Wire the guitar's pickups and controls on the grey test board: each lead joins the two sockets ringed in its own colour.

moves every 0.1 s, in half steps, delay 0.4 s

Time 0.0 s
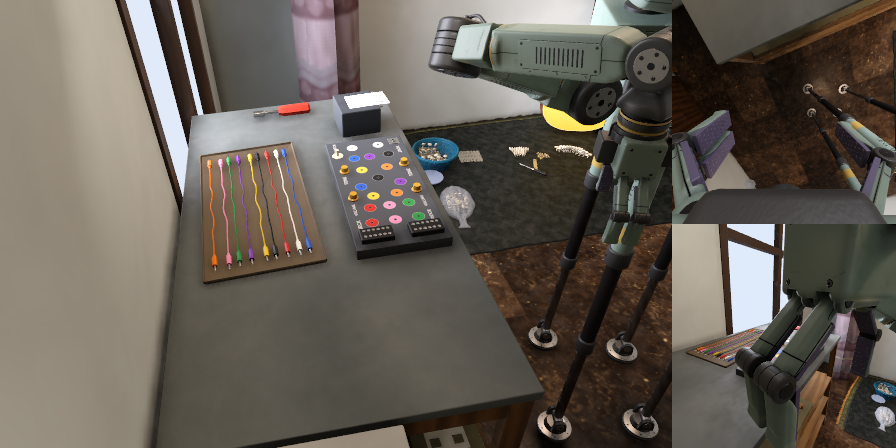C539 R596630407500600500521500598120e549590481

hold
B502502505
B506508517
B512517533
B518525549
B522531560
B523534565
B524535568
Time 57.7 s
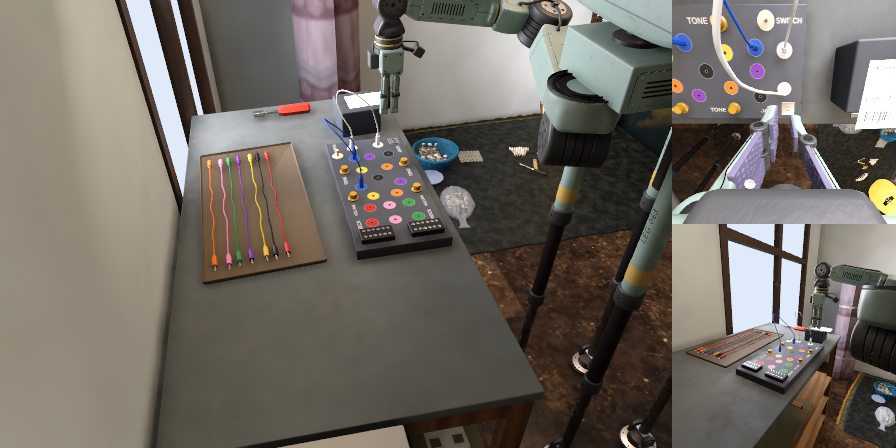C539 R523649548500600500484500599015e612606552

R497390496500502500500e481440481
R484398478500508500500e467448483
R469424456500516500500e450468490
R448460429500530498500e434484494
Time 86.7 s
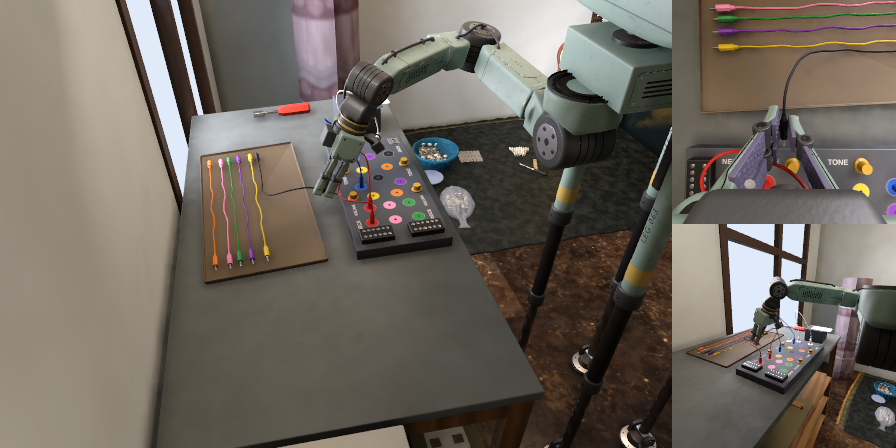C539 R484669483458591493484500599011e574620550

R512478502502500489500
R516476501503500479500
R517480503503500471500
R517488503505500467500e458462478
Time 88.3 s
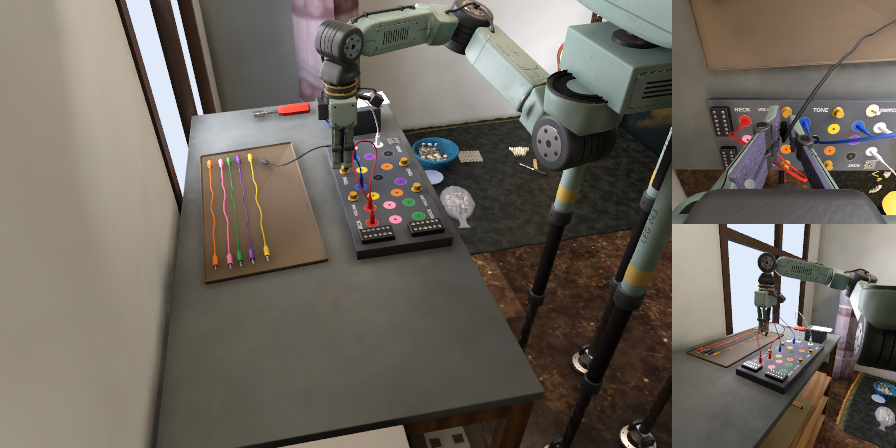C539 R496645489496600499484500599010e572602546

R525540528
R510578513e528538510
R503598504
R500588500500500502500
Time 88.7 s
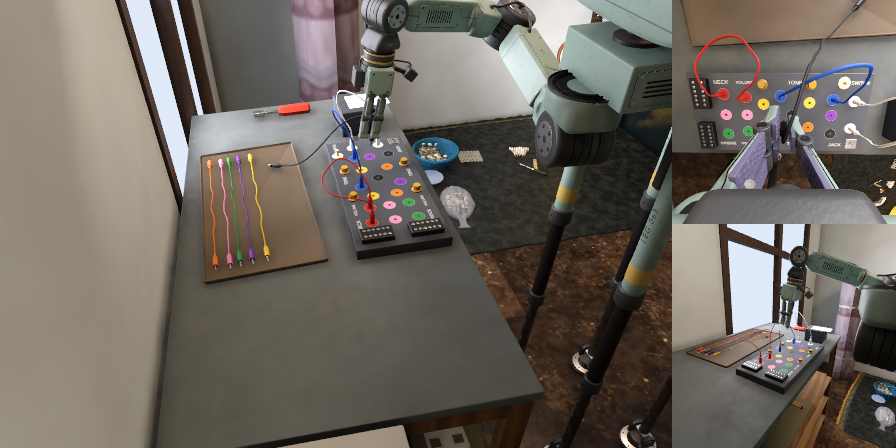C539 R512640506484599497484501599010e597609553

R500560498
R500530500
hold
hold
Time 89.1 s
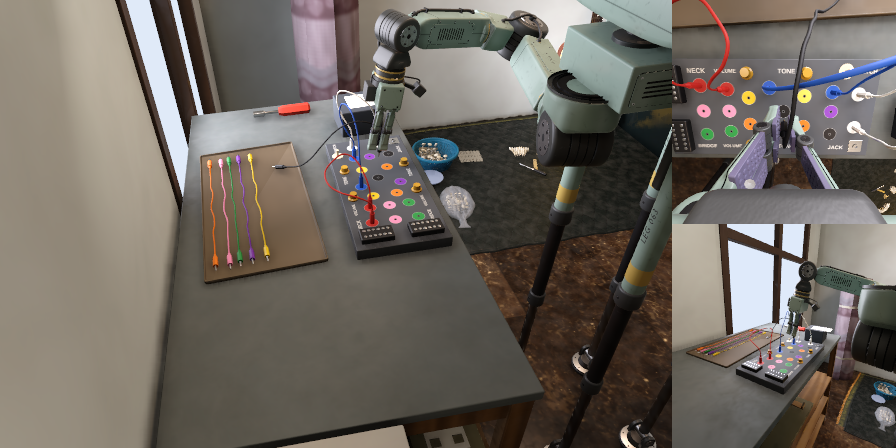C539 R514657509483599497484501599010e601618555

hold
hold
hold
hold
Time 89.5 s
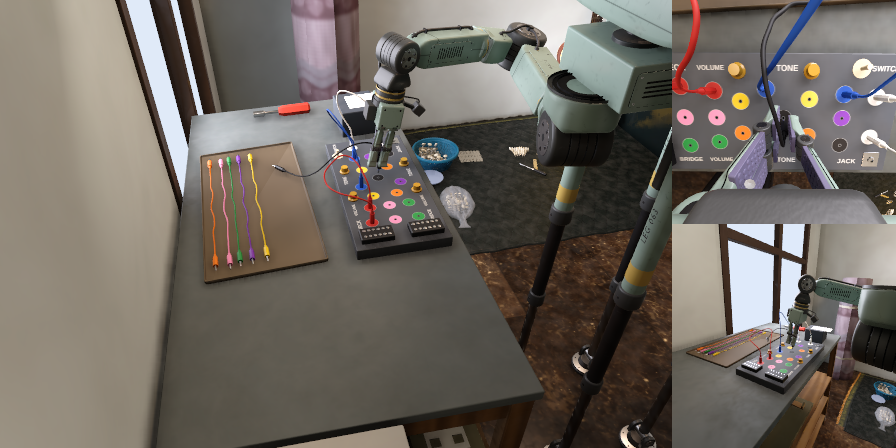C539 R514663509482598497484500599010e602621555

hold
hold
hold
R496504499500500490500
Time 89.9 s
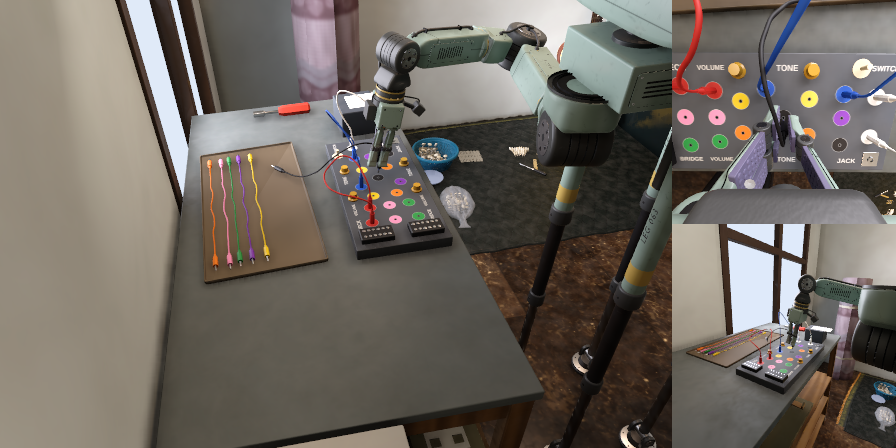C539 R514663509482598497484500599010e602620555

R494508499503500481500
R491510497504500477500e446470492
R494510499503500479500
R496512499502500488500
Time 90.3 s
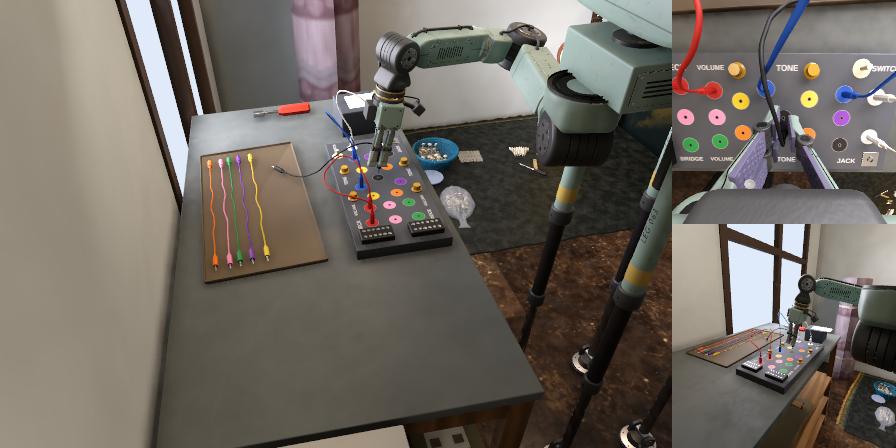C539 R514663509485599497484501599010e600620555

R498516500
R500516500
R500516500
R500518500
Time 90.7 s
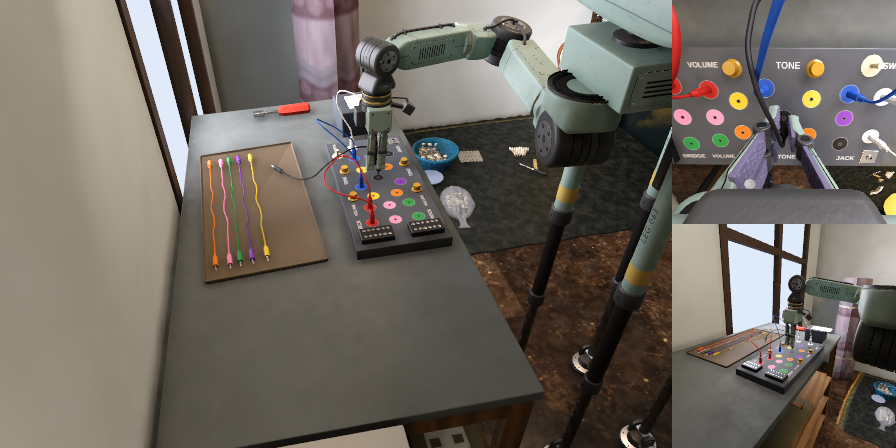C539 R512665508498600499484501599010e592616554

R500520500
R500520500
R500524500
R500522500
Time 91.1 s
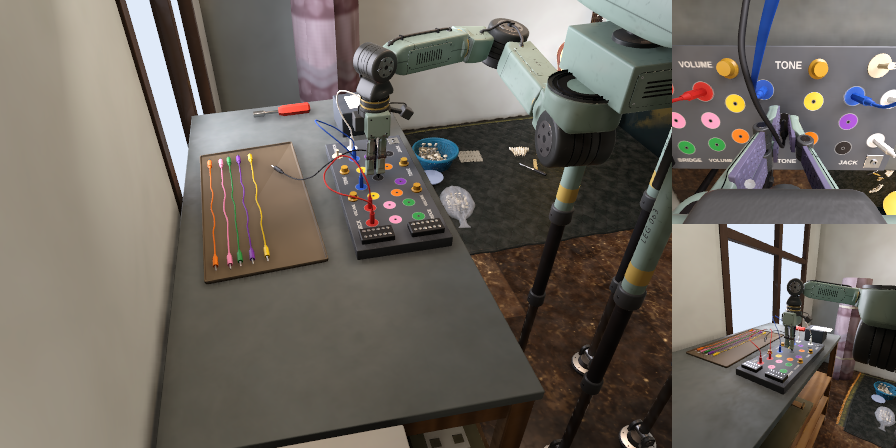C539 R512668508499600499484501599010e591618554

hold
hold
hold
hold
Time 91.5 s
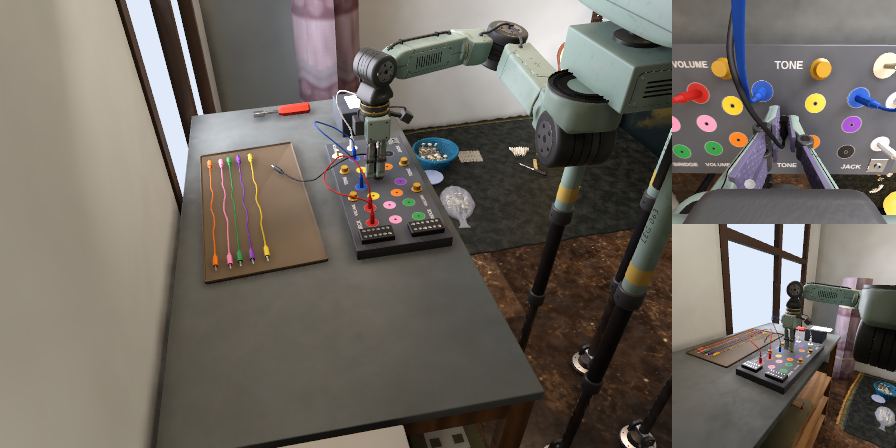C539 R512670508499600500484500599010e590619554

hold
R500512500500500500510
R500510502500500500505
R500504500
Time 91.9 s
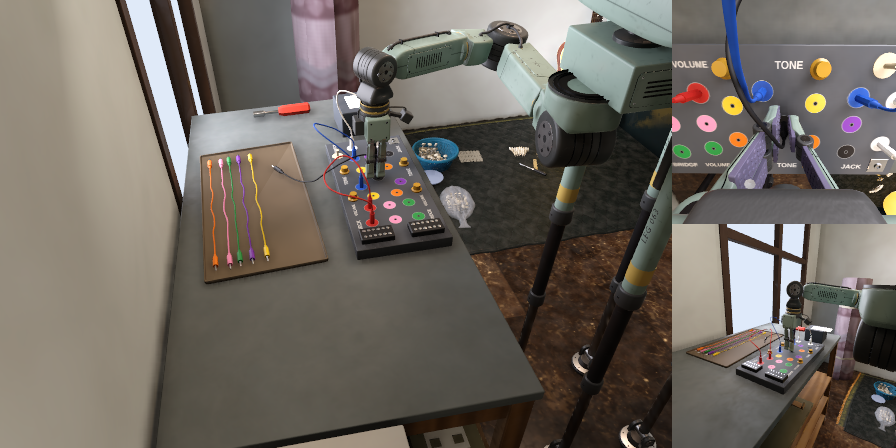C539 R512670508499600500484500599010e590619554

R500488500
R500468500e502478498
R500446500e501466496
R500410500e499452492
R500380500e494440487
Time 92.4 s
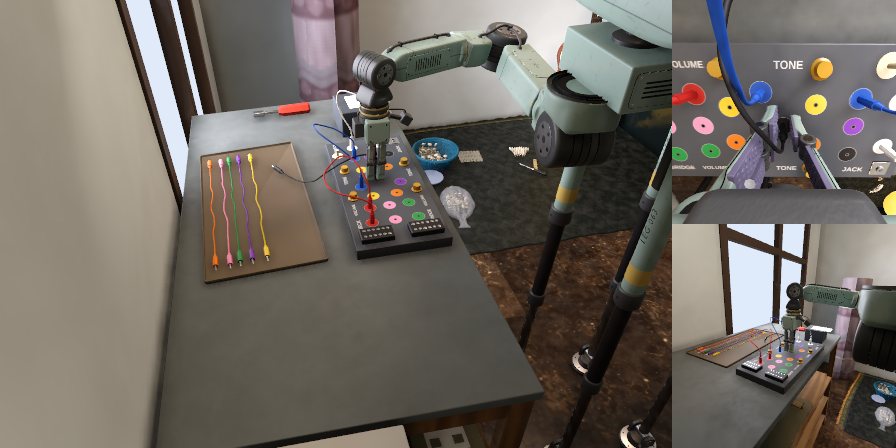C539 R512671508499600500484500599015e591619554

R500362500e491432483
R498358500e484432478
R490372502500494498500e478440477
R479396505500484498500e468454477
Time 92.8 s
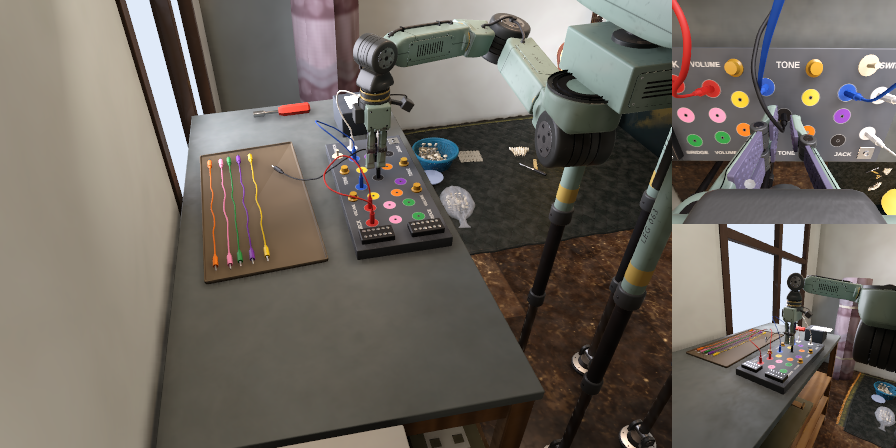C539 R512656508498600500484500599015e590609552

R450430514500464498500e448472478
R419466523500442500500e433478474
R387490530500420500500e412490468
R370500537502406500500e390508461
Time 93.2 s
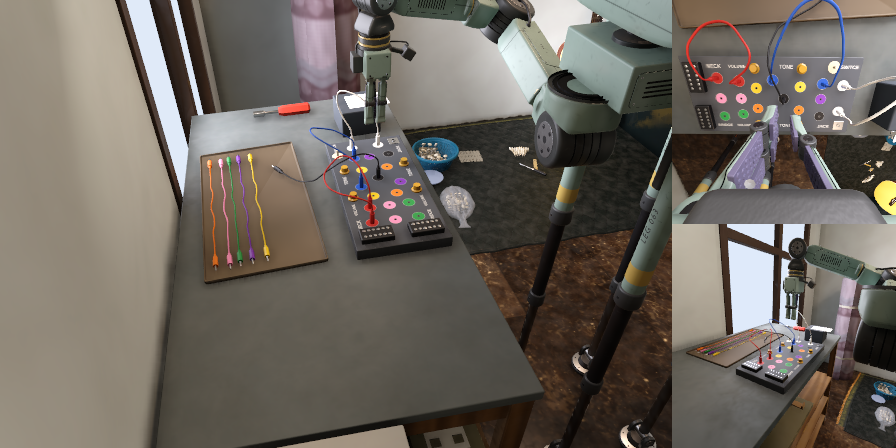C539 R511628509499600499481500598015e586597548

R368514537502398502500e386524458
R378534534502398502500e402524457
R403570528503398504500e437524472
R426604520503398504500e462540490
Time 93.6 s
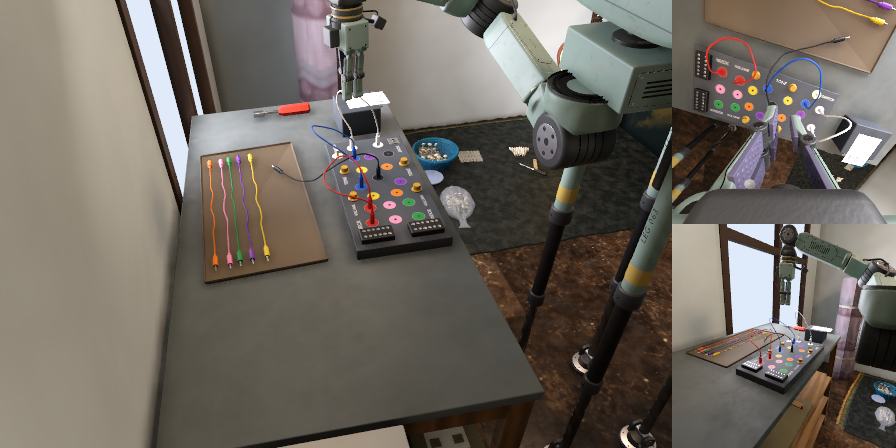C539 R493621514500600498439502579015e568595541

R444628517503398504500e468564503
R448638516502398502500e474574504
R456630513502408502500e474568500
R461614510500418502500e479560497
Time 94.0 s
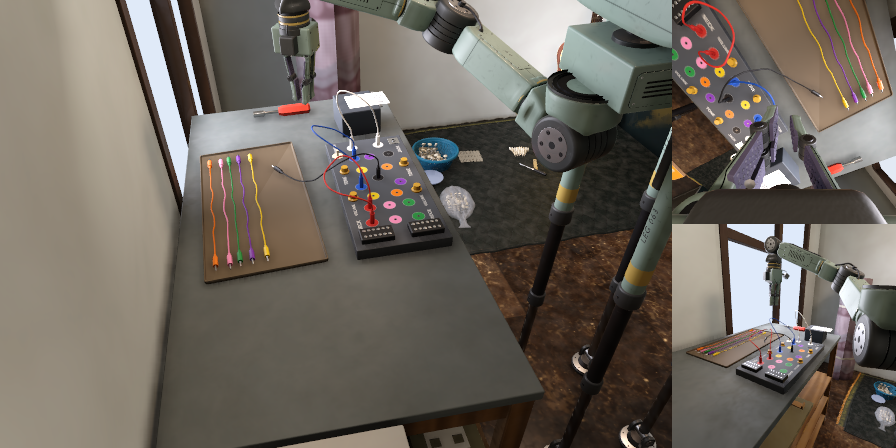C539 R470630520501600499402501518015e552601534

R475588506500446502500
R488564504500472502500
R496536501
hold
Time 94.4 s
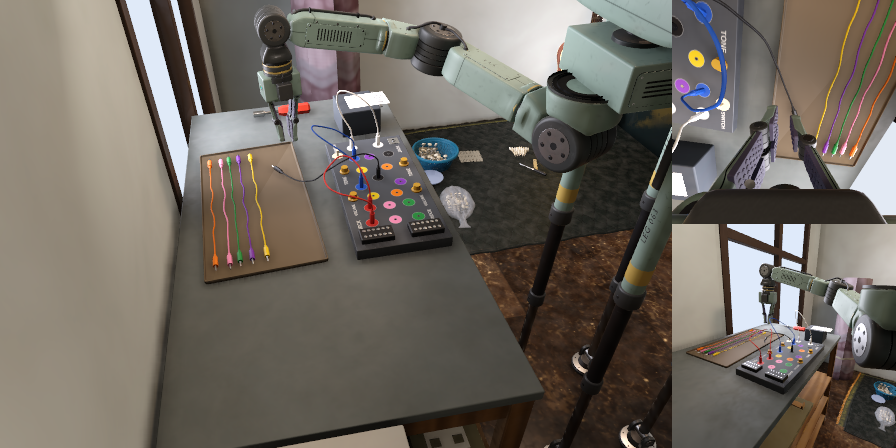C539 R461654523501600500410501457015e548612534

hold
hold
hold
R493514509
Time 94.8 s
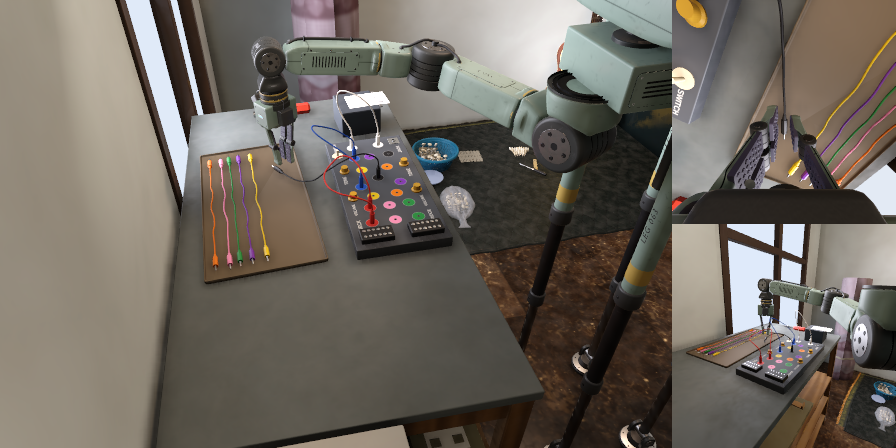C539 R457668523500600500424500435015e546620534

R488526516
R484536517500502500500
R486536514
R491532509
R497526505
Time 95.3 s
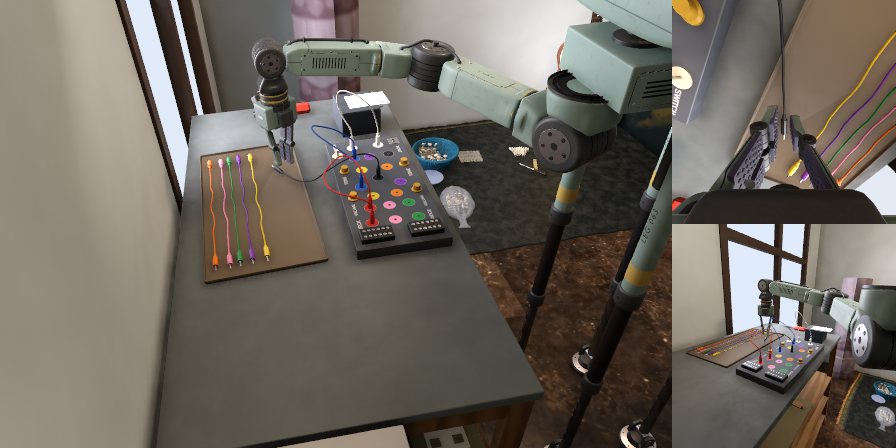C539 R457669524500600500424500436015e546620534

R500516500
R500508500
hold
R500504500500500500495
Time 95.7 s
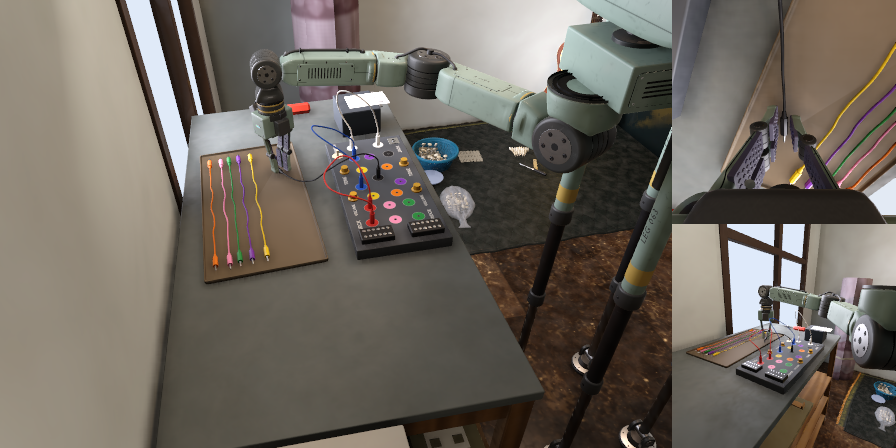C539 R454676527500600500423500436015e544624533

hold
R500504500500500500495
hold
R500500500
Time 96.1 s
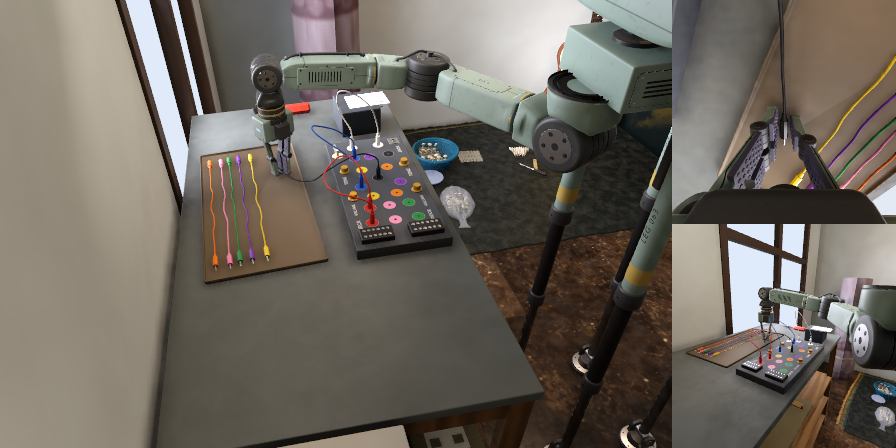C539 R454678527500600500423500436015e544625533

R500484500e502484500
R500466500
R500454502
R500460500
R500476500
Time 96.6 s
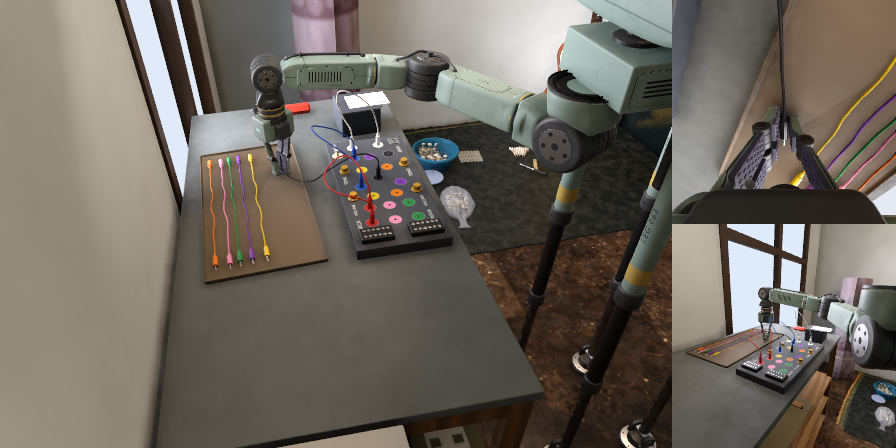C539 R454678527500600500423500436011e544625533

hold
hold
hold
hold
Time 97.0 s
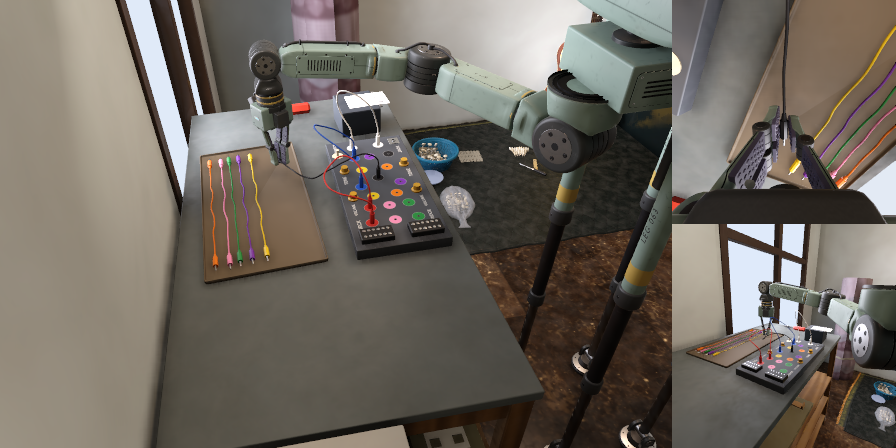C539 R454670527500600500423500436011e544621533

hold
R507486505500512500500
R518470511498526500500
R531446519496548499500e525472516
R541436526493566497500e531466519
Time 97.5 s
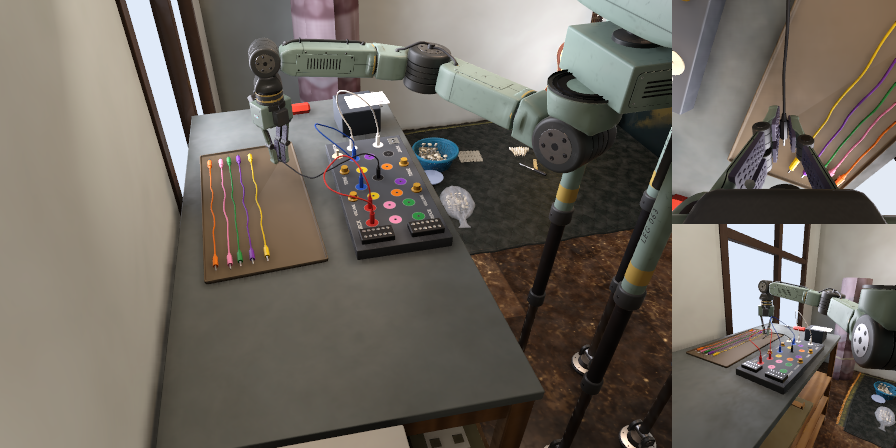C539 R454669527500600500423500436011e543620533

R539438526489582496500e531470517
R534452525483594497500e534486521
R528470522478598500500e543500528
R526478520476600504500e554508536
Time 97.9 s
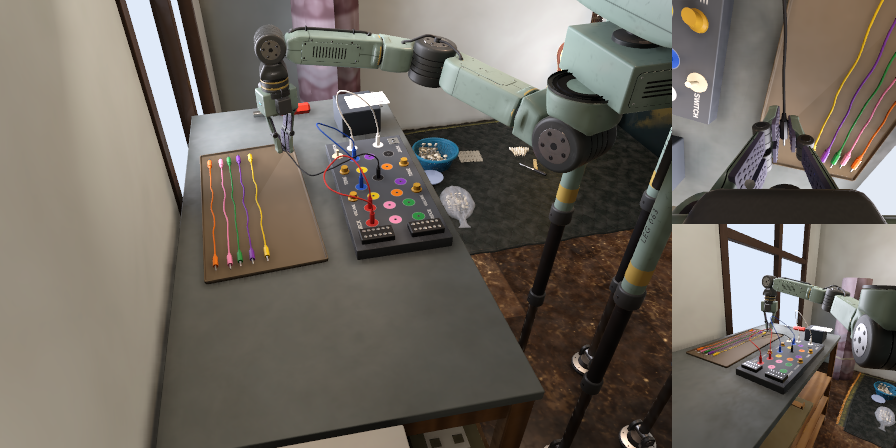C539 R460660531500600498407499464011e548616536

R523482517477598508500e567512540
R523482515478598512500e578512542
R523482515481598517500e592512542
R523484515485596519500e595506535
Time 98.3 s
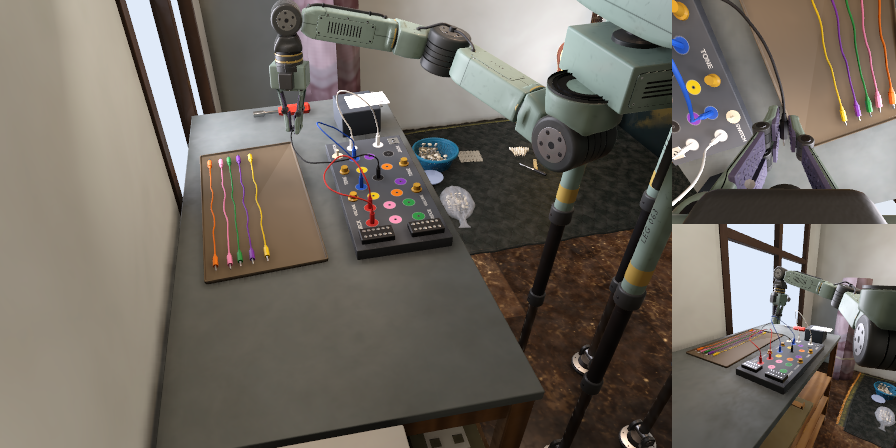C539 R466652536494599484406499533011e558614542

R520496511489584518500e585506527
R517514507492568513500e566508518
R515550506495542509500e545522513
R511580504499520504500e534542511
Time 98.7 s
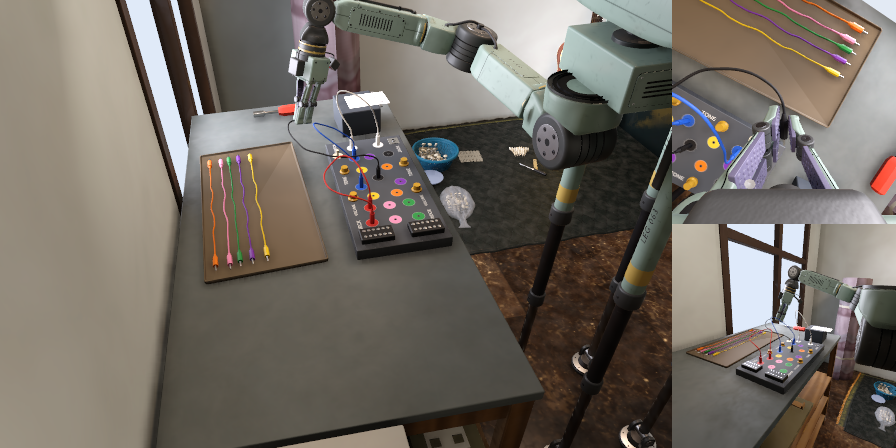C539 R471648539470594484451499587011e576616550

R509596503e524552508
R508594501e517548505
R510576500
R511548502
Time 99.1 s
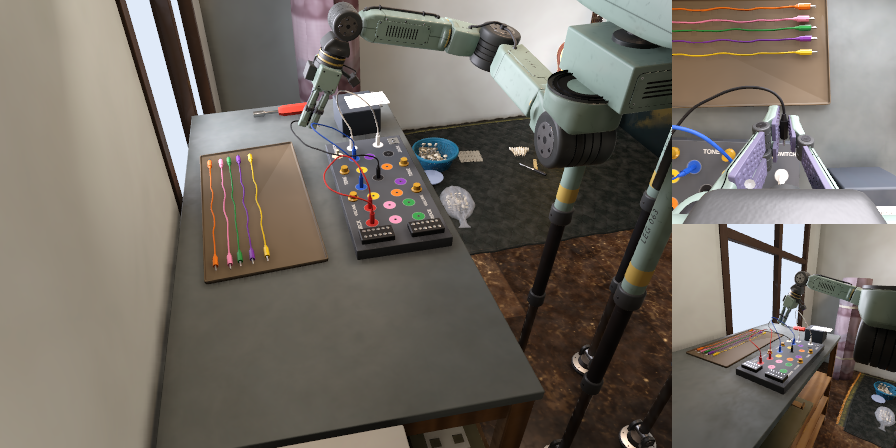C539 R474655540459591493482499598011e586618553

R511524502
R511508502
R512488502499500496500
R512476502500500490500
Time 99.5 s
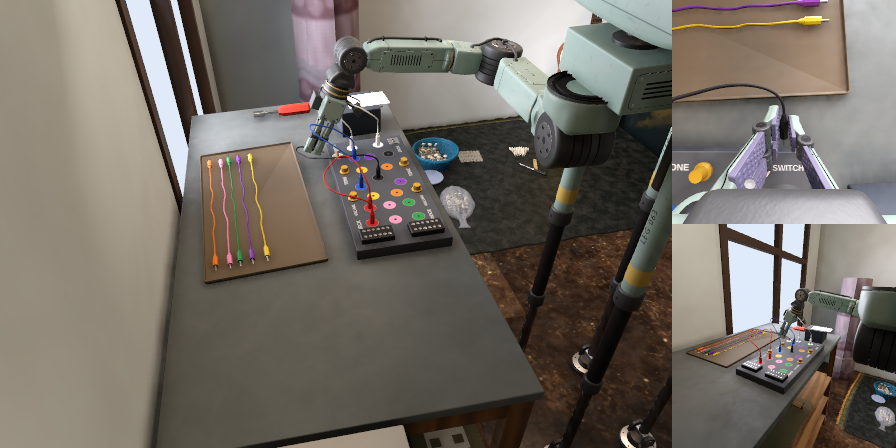C539 R476672540459591494484499599011e590628554

R514476502503500481500
R514482502504500473500
R517488503506500465500e451448488
R516490501506500465494e447448484
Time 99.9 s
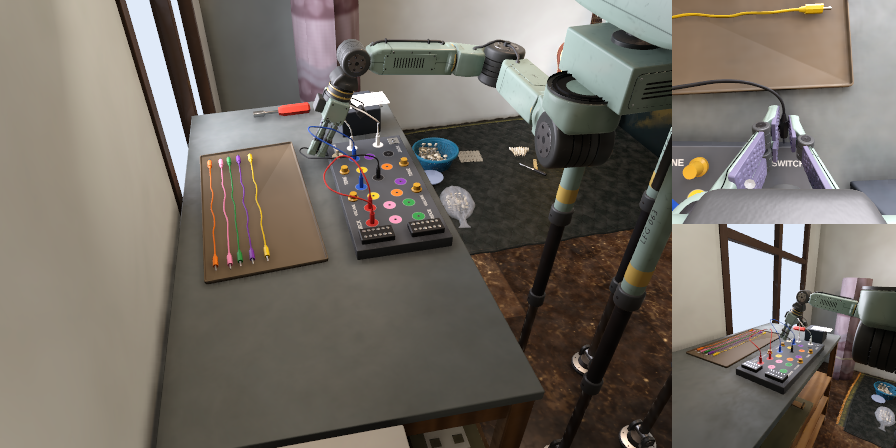C539 R478672541460592493484500599011e592630555

R510474500504500473494
R504454499501500484494
R501420496502500489500
R501392494502500489500e474436478
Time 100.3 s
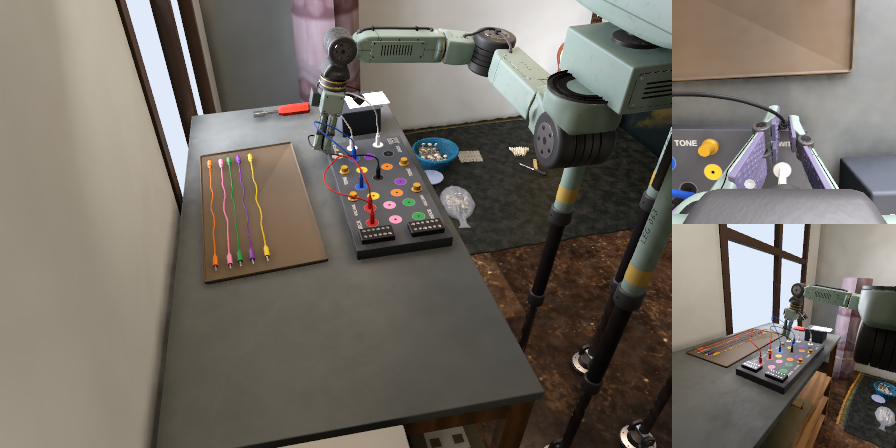C539 R482669541483598497484500599011e582619552

R502378489502500489500e471428472
R504372487501500492500e473432470
R504372487501500494500e470432466
R508380489501500494500e476438465
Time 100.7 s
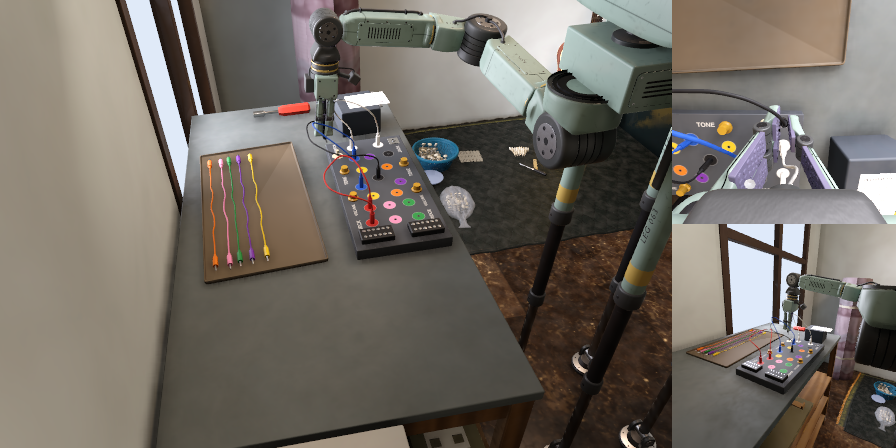C539 R483653541493600499483500599010e575609549

R527410490e501454482
R549442490e533482505
R584472495501500504500
R610494492499500506500
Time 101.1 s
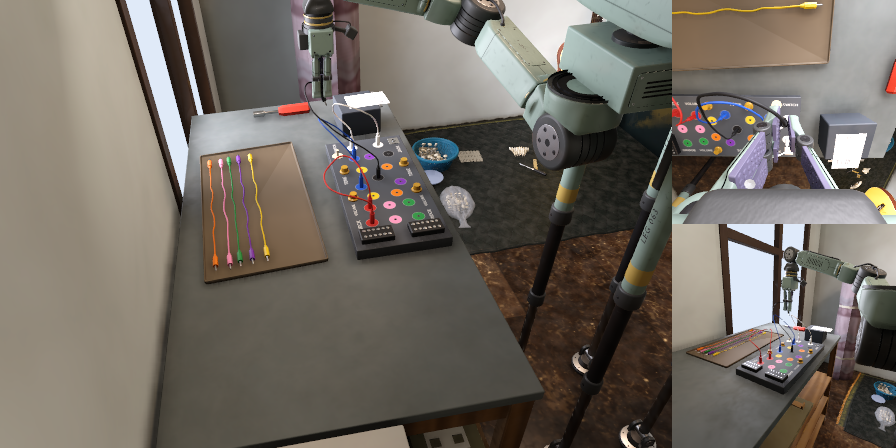C539 R483629538498600500484500599010e571598544

R620510493497500507500e627522534
R614526494495500507500e624530527
R588556494495500507500e610536519
R560588496497500509500e594552517
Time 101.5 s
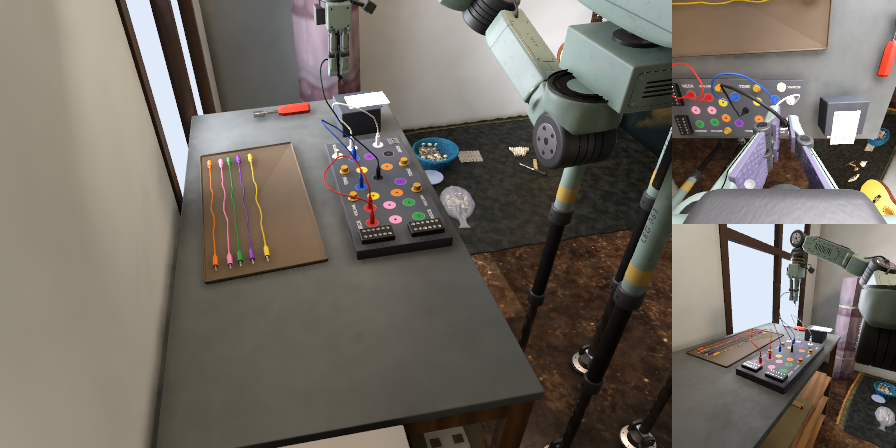C539 R500618536495600501483498599010e585593546

R534614497497500509500e570568517
R518626499497500509500e553578516
R512630498497500509500e544578511
R508616499497500509500e537570506
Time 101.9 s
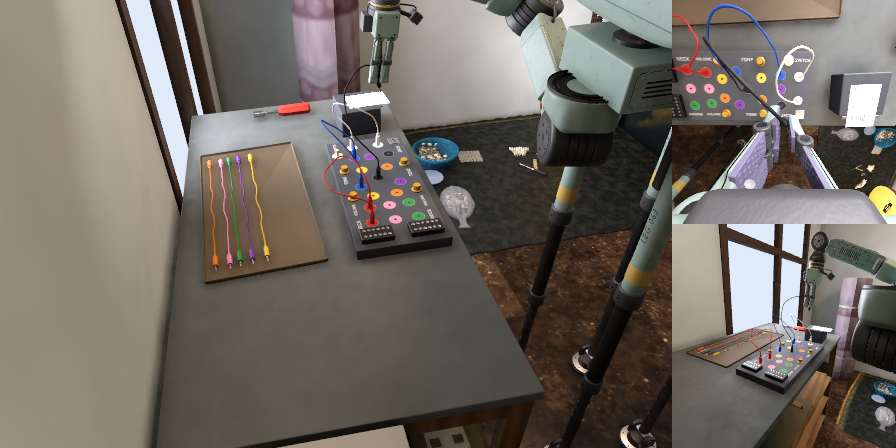C539 R519629535489599499484499599010e608601551

R506586499e527556504
R502556500e511536502
R500528500
hold
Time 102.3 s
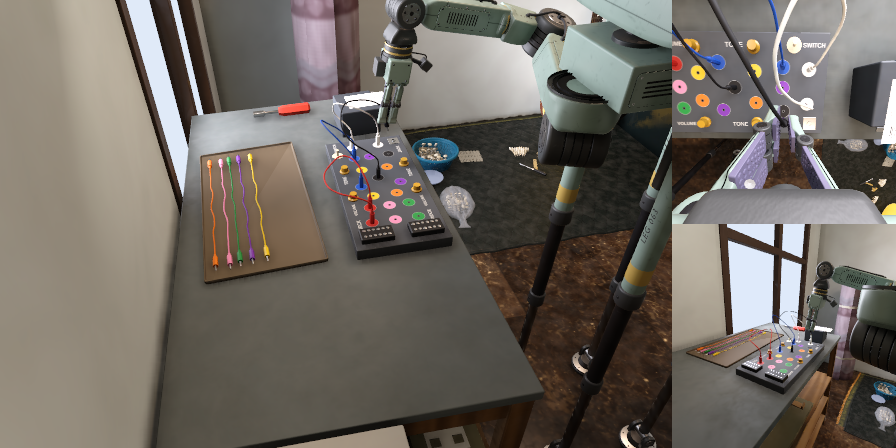C539 R522652535484599498483500599010e616613553

hold
hold
hold
hold
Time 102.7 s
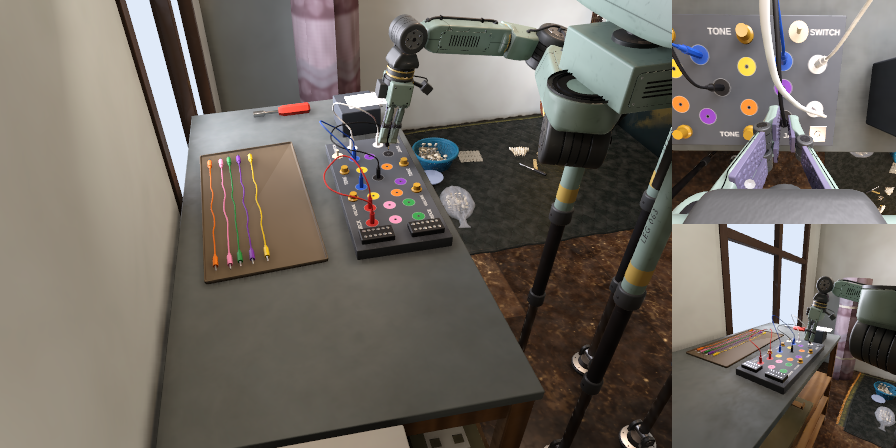C539 R522663535483598497483500599010e620622554

hold
Re494524503
Re488554504
Re482566503
Re478570503
Re468586501
R502504502501502506500
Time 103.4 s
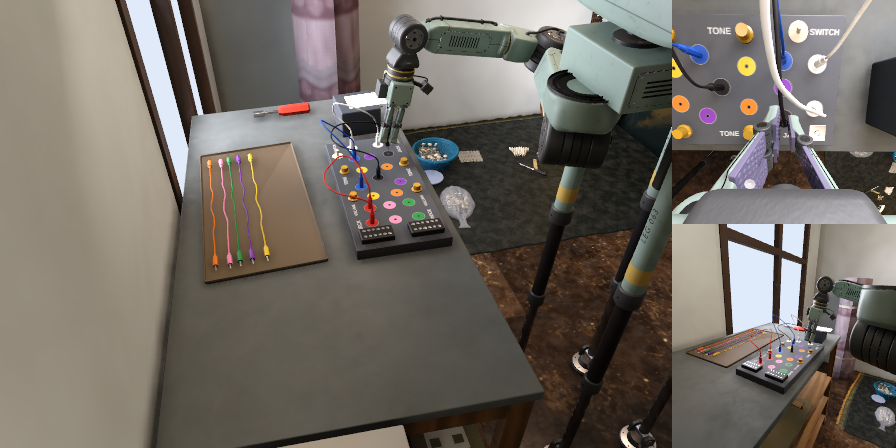C539 R522663535482598497483500599010e619626554

R507504503503502516500e535526492
R509506503502502522500
R508506501502500522500
R506508501501500516500
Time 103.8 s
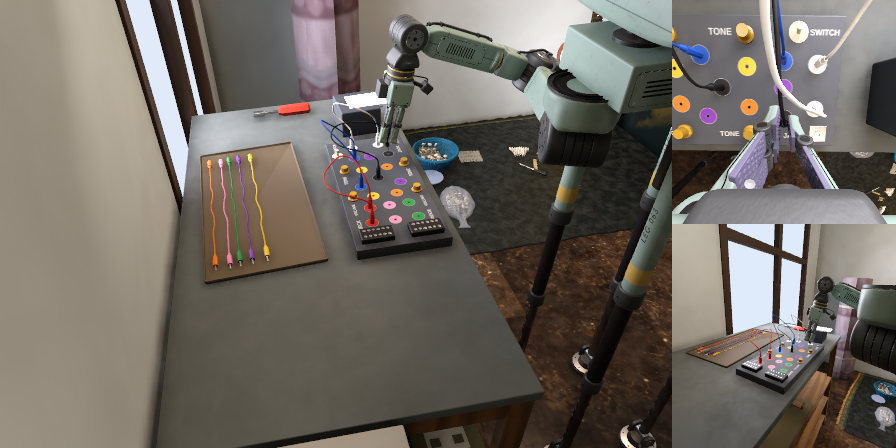C539 R522663535482598497483500599010e615637554

R504514499
R500518500
R498518500
R500516500
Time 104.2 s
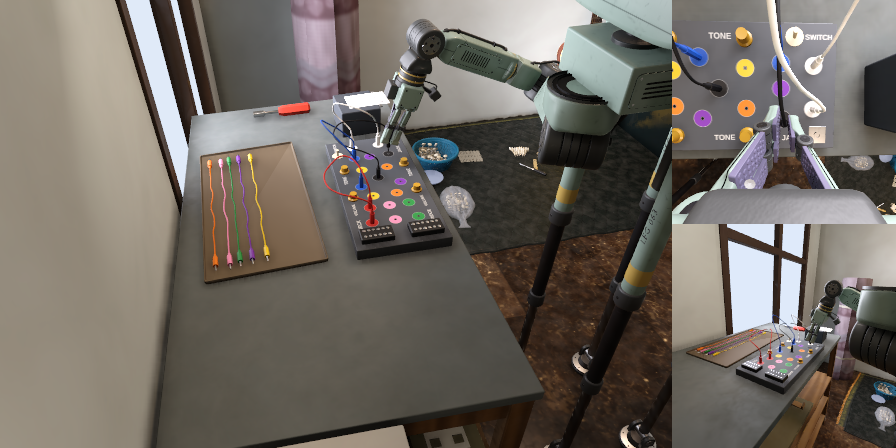C539 R524664535468595499485496599010e623644552

R500520500
R500524500
R500526500e499524494
R498526500e495526495
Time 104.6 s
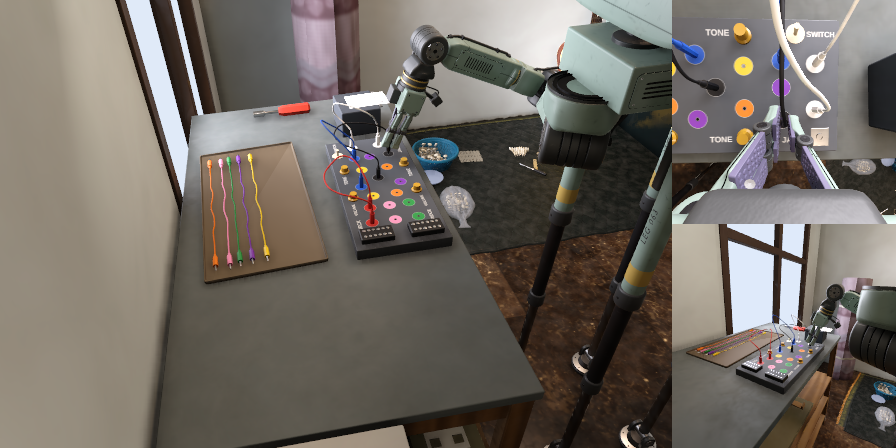C539 R524667535466594498485496599010e625648551

hold
hold
R498514500499500496510
R498512500499500496505
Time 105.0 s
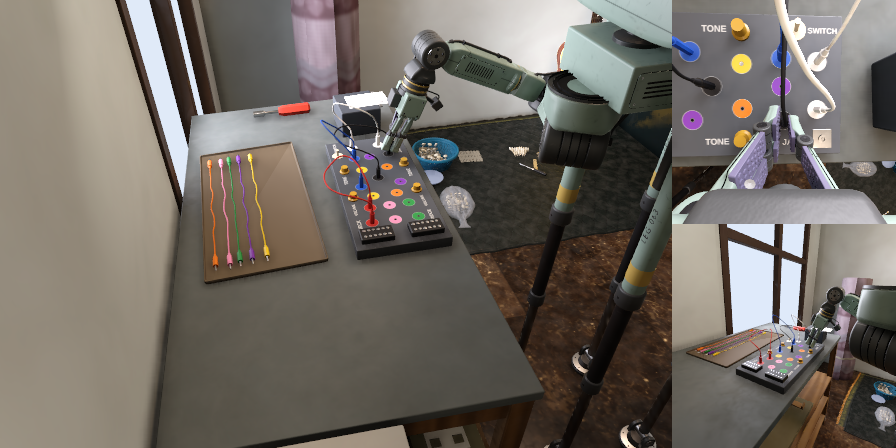C539 R524669535465594499485496599010e626650550

R498500500
R502488500
R500472500
R500452500
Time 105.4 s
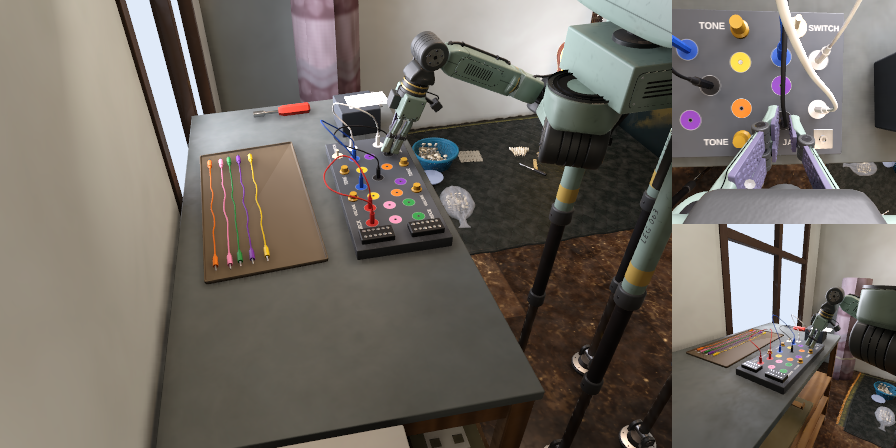C539 R524671535467594498485496599017e625652550

R500420500e492434515
R500392502e499394516
R500376500e492386513
R500368498e496378503
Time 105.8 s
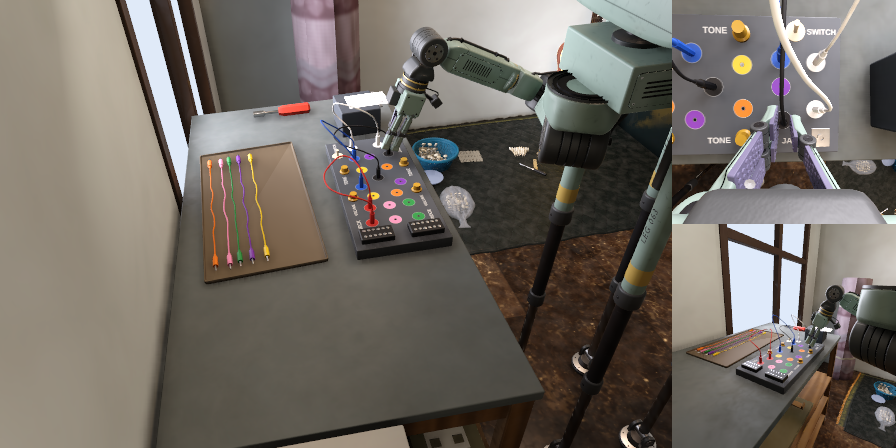C539 R524665535467594498485496599015e623648551

R495374495500502500500e489384496
R488386488500506500500e477402494
R469424469500514498500e455424495
R449456447499524494500e436428494
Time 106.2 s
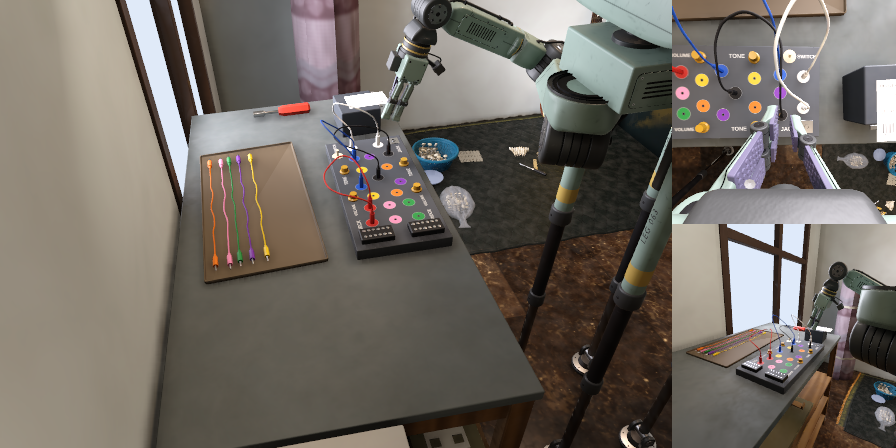C539 R524640535467594499485496599015e622625553

R427482423499536492500e411418486
R414496408498544490500e389420479
R409500401498546490500e370432470
R407500402496546490500e351464467
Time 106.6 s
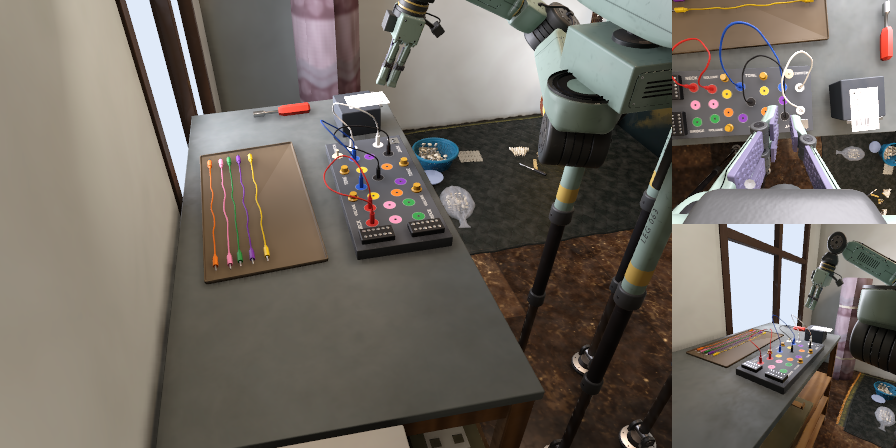C539 R520623531468595501492496600015e617610552

R405500398495548493500e343480456
R405504400495546493500e355480442
R409514403495546493500e373476431
R409526403493550493500e382482424
